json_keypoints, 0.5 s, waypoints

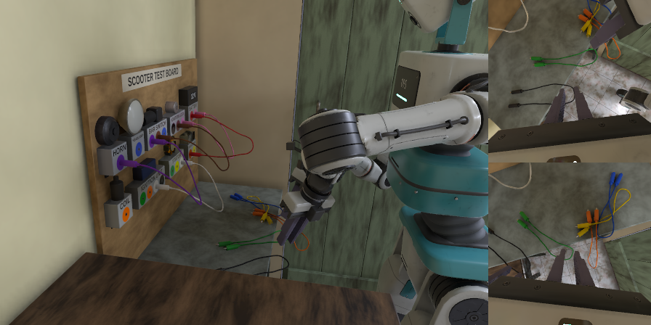R 394 -116 811, 34 -4 -94, -41 -91 -12, 22. L 389 38 809, 33 -25 -91, -76 -64 -9, 22. Base. Camera 372 908 1320, 15 -93 -33, -98 -17 3
{"right": {"points": [352.7, -111.4, 923.6, 402.6, -96.7, 813.4, 385.4, -134.7, 808.5]}, "left": {"points": [349.6, 68.8, 918.6, 372.8, 24.6, 807.5, 405.0, 51.9, 811.4]}, "base": [0.0, 0.0, 0.000]}

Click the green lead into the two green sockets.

{"right": {"points": [355.0, -109.0, 928.3, 405.4, -94.4, 818.4, 388.8, -132.7, 813.7]}, "left": {"points": [351.0, 70.7, 923.5, 375.2, 26.2, 812.6, 407.0, 53.9, 816.6]}, "base": [0.2, 0.0, 0.000]}
